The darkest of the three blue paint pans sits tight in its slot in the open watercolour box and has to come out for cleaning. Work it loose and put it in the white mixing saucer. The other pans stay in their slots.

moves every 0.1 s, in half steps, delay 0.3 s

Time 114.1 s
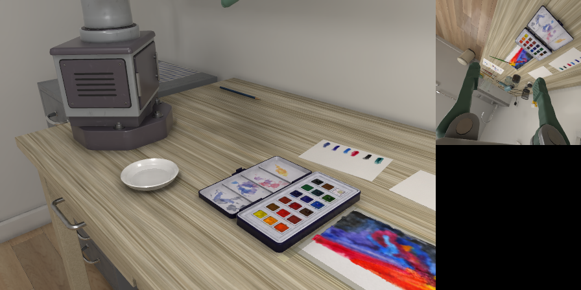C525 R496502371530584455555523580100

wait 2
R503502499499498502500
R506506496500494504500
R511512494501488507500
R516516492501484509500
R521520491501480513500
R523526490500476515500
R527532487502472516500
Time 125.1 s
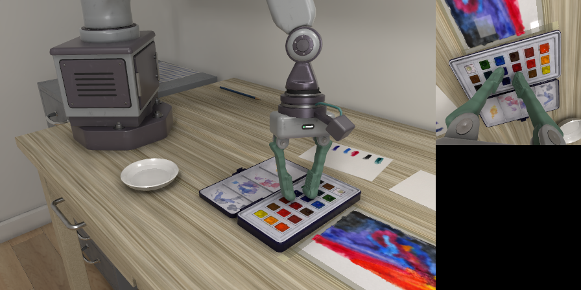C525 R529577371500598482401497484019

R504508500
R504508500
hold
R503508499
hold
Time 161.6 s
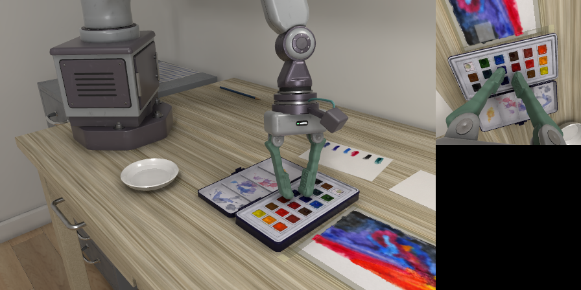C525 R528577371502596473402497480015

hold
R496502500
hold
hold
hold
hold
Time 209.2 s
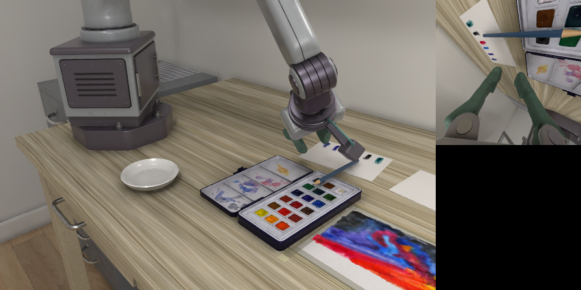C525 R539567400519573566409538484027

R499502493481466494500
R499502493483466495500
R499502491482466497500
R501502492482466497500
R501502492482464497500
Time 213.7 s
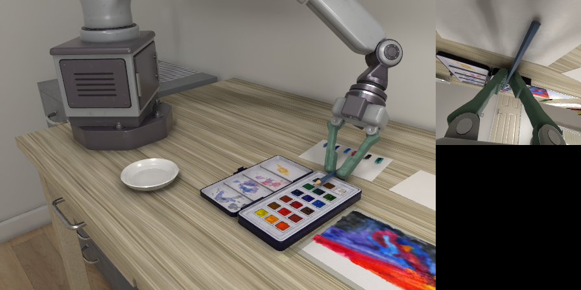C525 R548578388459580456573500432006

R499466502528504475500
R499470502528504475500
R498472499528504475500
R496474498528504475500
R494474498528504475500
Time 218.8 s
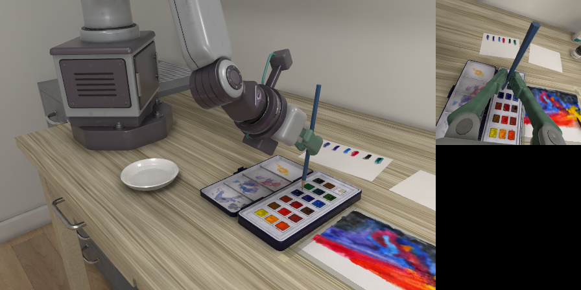C525 R534558379562560550563499422006

hold
R507504505492500510500
R511506509486500518500
R513508512482500523500
R513510512482500523500
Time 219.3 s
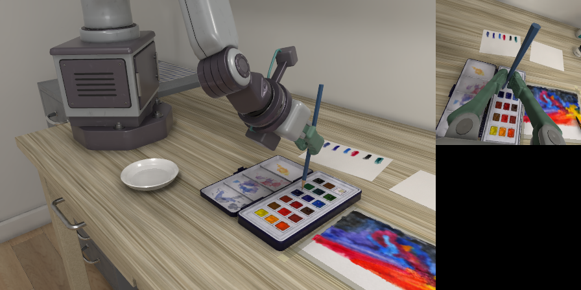C525 R534558379560565548563499422006

R513510510482500523500
R511510509483500519500
R506508507490500513500
R501504503496500505500
hold
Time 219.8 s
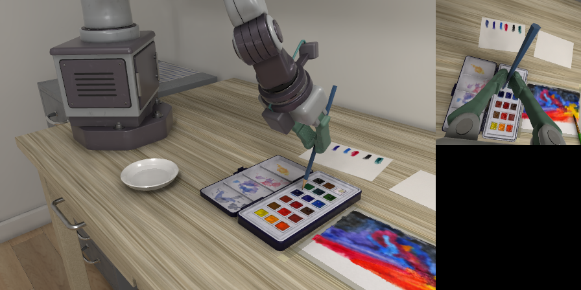C525 R538560382544582536563500422006

hold
R505506504494500508500
R508512507486500518500
R511514509482500523500
R511512509483500521500
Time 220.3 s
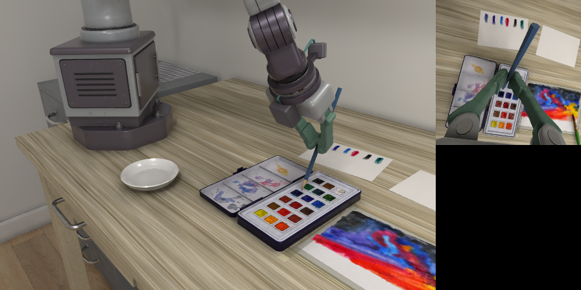C525 R538561383541585533563499422006

R512512507483500521500
R510512506483500521500
R508514506483500521500
R508514506483500521500
R505510504488500513500
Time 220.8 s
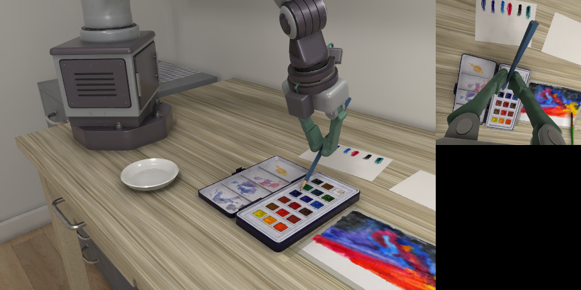C525 R541564385525595520563500422006

hold
hold
hold
R503506503494500510500
R507514505486500518500
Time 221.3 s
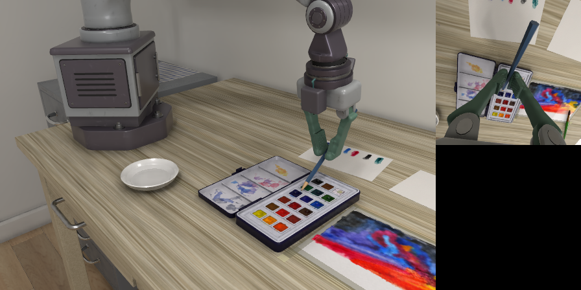C525 R543567386511599508563499422006

R508518506482500523500
R507518505482500523500
R505518504483500521500
R503516503483500519500
R501510503488500513500
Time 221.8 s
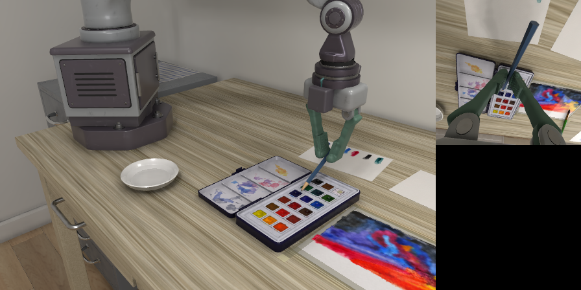C525 R544569387498600499563500422006

hold
R500500500
hold
hold
R499500502499500502500
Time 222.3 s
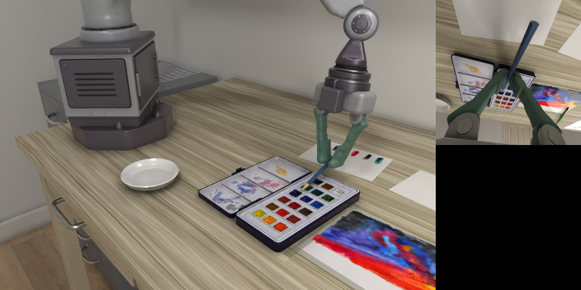C525 R545572388487598489563499422006

R499502502498500504500
R498502504497500503500
R498502504497500503500
R500502500497500503500
R502504496496500505500
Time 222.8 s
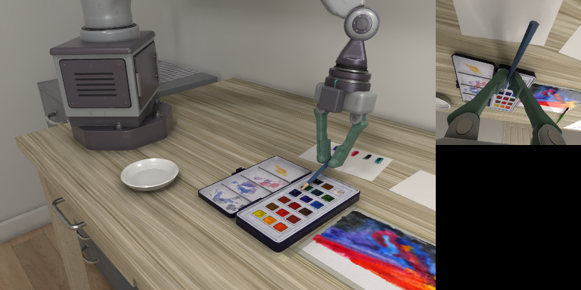C525 R545572388486598488563500422006

R504504495
R504502495498500504500
R501500498
R497500503
R496500505
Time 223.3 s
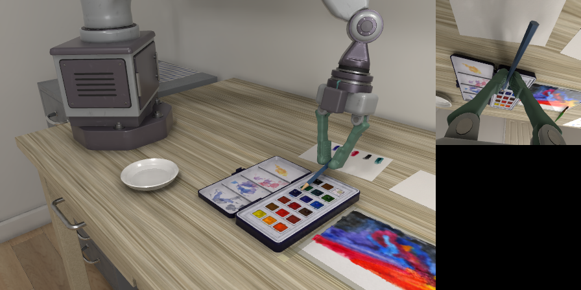C525 R545573388483597485563499422006

R496500505
R499500502
R501500498
hold
R501500498
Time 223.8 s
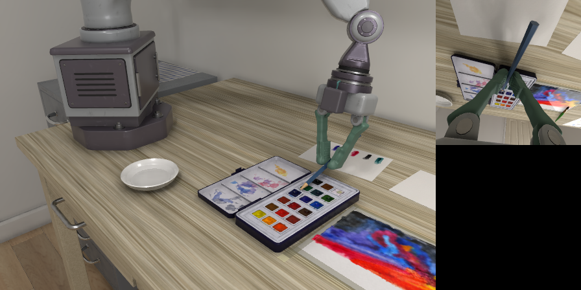C525 R544573388482597485563500422006

hold
hold
hold
R501500498499500502500
R502500496
R503500497497500501500
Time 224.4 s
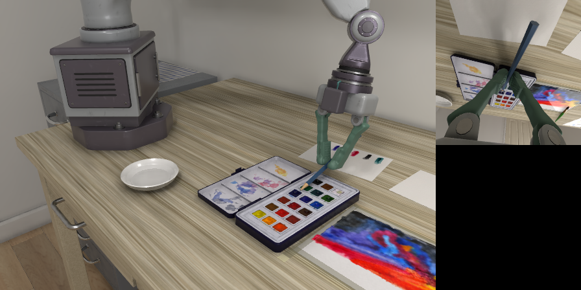C525 R545573388482597485563500422006

R503502499497500501500
R499502502
R497500503499500502500
R497500503498500504500
R497500503
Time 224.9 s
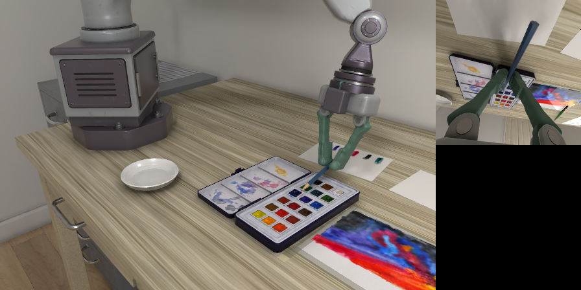C525 R545573387481597483563499422006

R499502502497500501500
R501502498497500501500
R504502495
R504500495499500502500
R501500498498500504500
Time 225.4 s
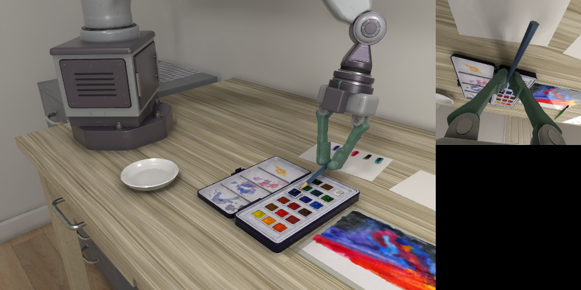C525 R544574388479596482563499422006

hold
R497502501497500501500
R497502503
R497500503499500502500
hold
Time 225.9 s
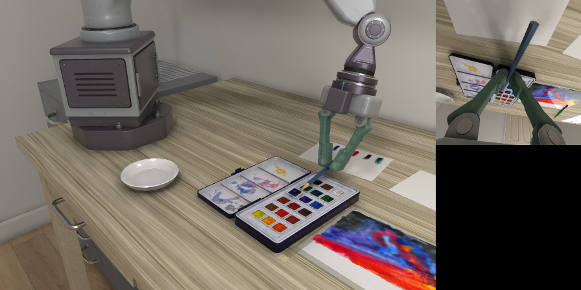C525 R545574387477595481563499422006

hold
R501500498
hold
R502500496
hold
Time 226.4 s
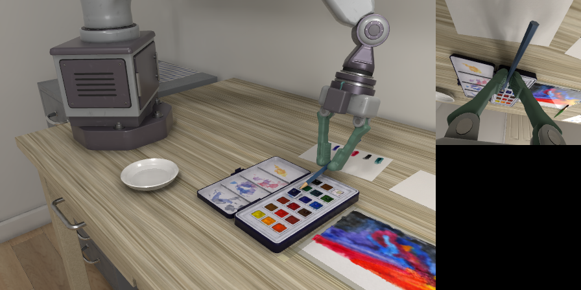C525 R544574388476595480563500422006

R500500500
R497498503
R496498505
R496500505
R500500500
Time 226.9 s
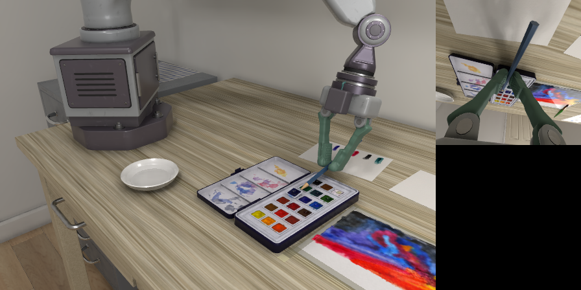C525 R544574387476595480563499422006

R502498496
R502498494
hold
hold
hold
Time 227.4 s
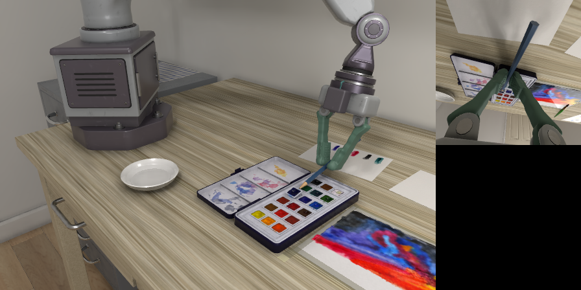C525 R544573388476595480563500422006

R497500501
R497500503
hold
hold
hold
hold
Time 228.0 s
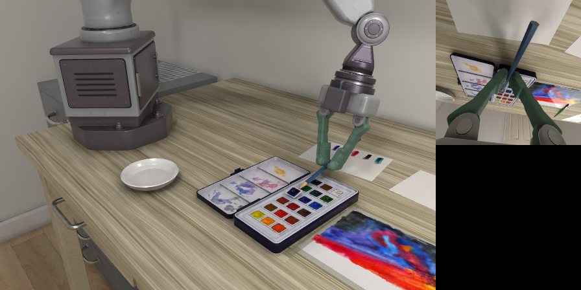C525 R544573388476595480563499422006

R501500498
hold
R501498498
hold
R497498501
R497500503
R497500503
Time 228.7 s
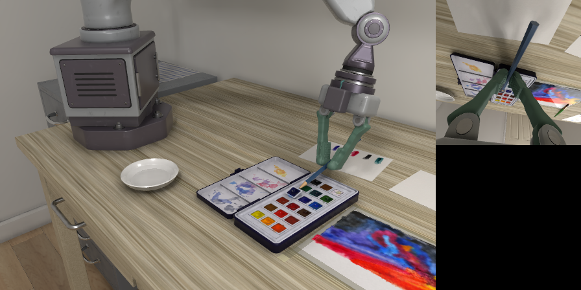C525 R544573387476595480563500422006

hold
R500500500
R501500498
hold
R501498498
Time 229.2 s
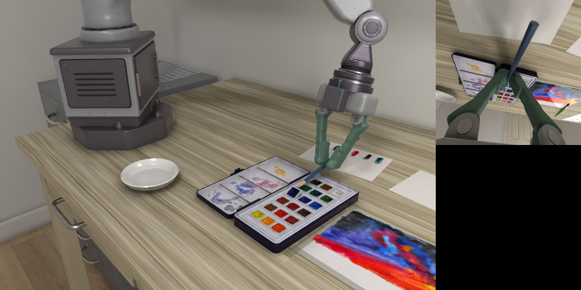C525 R544573388476595480563499422006

hold
R499498497
R498498499
hold
hold
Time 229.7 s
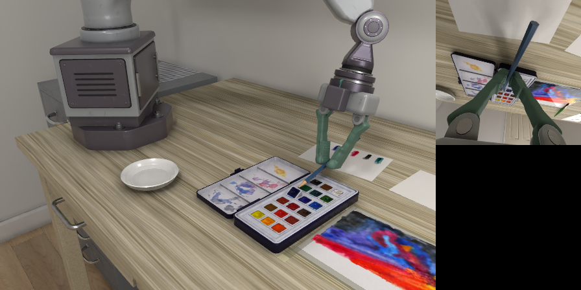C525 R544573387476595480563499422006

hold
hold
R502502501
hold
R502502501
R502502501
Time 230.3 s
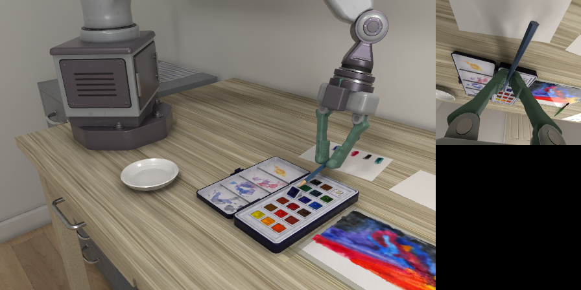C525 R544573387476595480563499422006

R501504503
hold
hold
hold
R506498502
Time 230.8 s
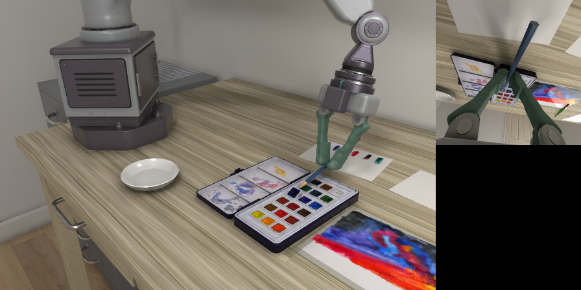C525 R544573388476595480563500422006

R510500506498498504500
R515506511490492513500
R519512512480486522500
R518516509477482525500
R515516506478484523500
R508514501482490518500
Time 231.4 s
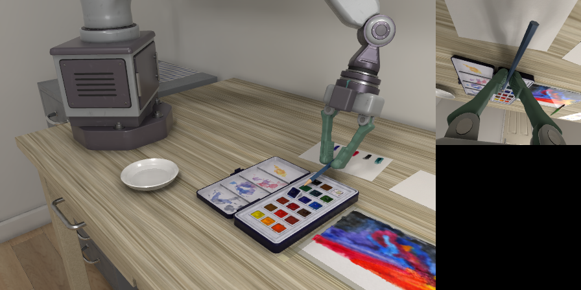C525 R547574390469591472567500426006

R504512500487494512500
R502508501493496506500
hold
hold
hold
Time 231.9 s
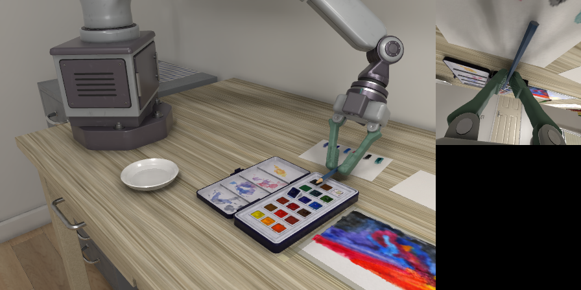C525 R549578390460581457573500432006

R498500499500502500514
hold
R500500500500500500500
hold
hold
hold
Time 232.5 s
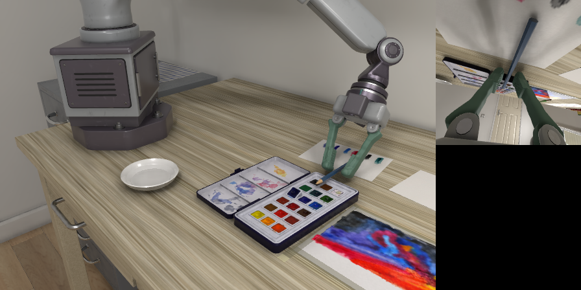C525 R549578390459580457573500431020

R493478495500500500506
R485460489501502498500
R478466480507508494500
R469482474513514488500
R464490472517518485500
R463492470518518483500
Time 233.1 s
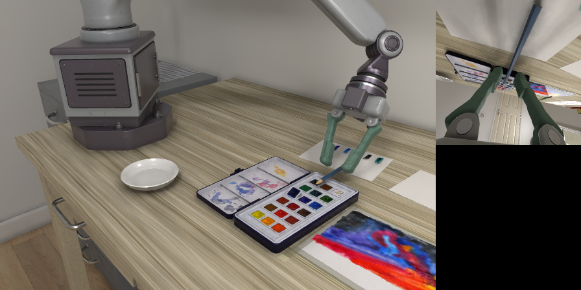C525 R547573389460581458572500431026

R449498460520512482500
R435502452523506481500
R438506455521502485500
R452510465518500488500
R470514479510500491500
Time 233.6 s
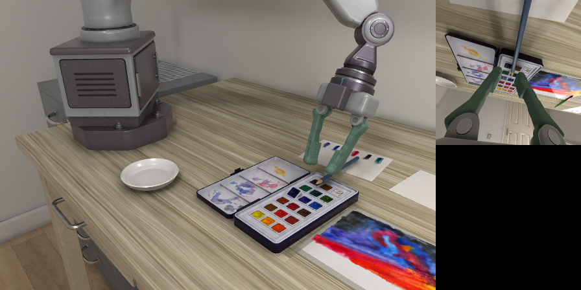C525 R535571380468592477563502422026

R483514489504500495500
R493510495
hold
R502500501500500500500
hold
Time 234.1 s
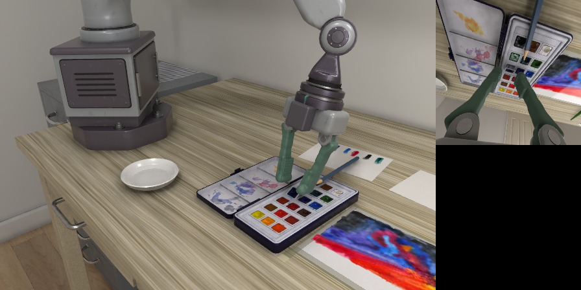C525 R526574373477596487563505423026

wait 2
R501506498498500499500
R501512498
R500512500499500497500
R500508500
hold
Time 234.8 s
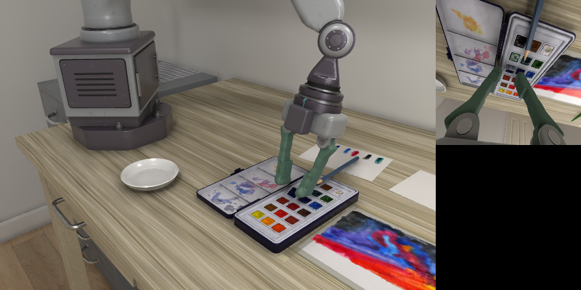C525 R526575372477596487563505423026

hold
R500500500500500500492
hold
hold
R500500500500500500497
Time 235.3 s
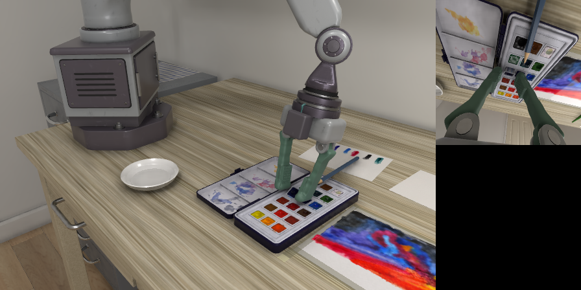C525 R526576372478597487563504423026

hold
hold
R500500500500500500496
R500500500500500500509
hold
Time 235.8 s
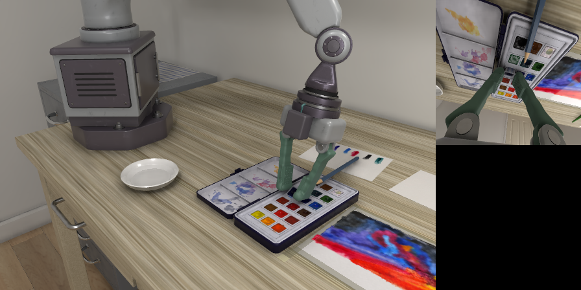C525 R526576372478597487563504423019

hold
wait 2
R498496499
R499490497
R497480497
R495474496
